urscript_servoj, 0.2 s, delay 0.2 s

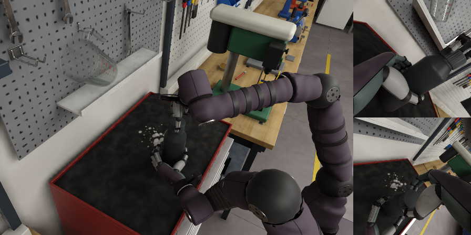R joints -29 31 11 83 -56 91 110, 612 -57 230, 0 2 -100, 49 -87 -2, 46, tips 15 11 140, 24 71 140, 6 74 139, -10 37 58, -23 35 52. L joints -18 37 1 131 -14 -67 75, 608 -59 105, 34 -94 0, -94 -34 0, 71, tips 15 1 140, 21 -85 141, 4 -85 141, -12 -85 135, -28 -83 120. Torso joints 529. Camera 369 573 826, 28 -71 -65, -89 -45 12
servoj([-0.5076, 0.5455, 0.1999, 1.4558, -0.9812, 1.5876, 1.9116]) # right
rq_move(151) # right
set_thumb([0.015, 0.011, 0.140]) # right
set_index([0.024, 0.071, 0.140]) # right
set_middle([0.006, 0.074, 0.139]) # right
set_ring([-0.010, 0.037, 0.058]) # right
set_little([-0.023, 0.035, 0.052]) # right
servoj([-0.3161, 0.6420, 0.0128, 2.2844, -0.2418, -1.1685, 1.3144]) # left
rq_move(97) # left
set_thumb([0.015, 0.001, 0.140]) # left
set_index([0.021, -0.085, 0.141]) # left
set_middle([0.004, -0.085, 0.141]) # left
set_ring([-0.012, -0.085, 0.135]) # left
set_little([-0.028, -0.083, 0.120]) # left
set_torso([0.529])

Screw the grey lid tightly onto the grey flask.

servoj([-0.5720, 0.7719, 0.1059, 1.0845, -0.8219, 1.9649, 2.2869]) # right
rq_move(185) # right
set_thumb([0.017, 0.039, 0.134]) # right
set_index([0.023, 0.059, 0.137]) # right
set_middle([0.006, 0.060, 0.135]) # right
servoj([-0.3162, 0.6408, 0.0129, 2.2875, -0.2400, -1.1716, 1.3136]) # left
rq_move(130) # left
set_thumb([0.015, -0.030, 0.138]) # left
set_index([0.020, -0.069, 0.139]) # left
set_middle([0.004, -0.075, 0.139]) # left
set_ring([-0.012, -0.081, 0.135]) # left
set_little([-0.027, -0.082, 0.120]) # left
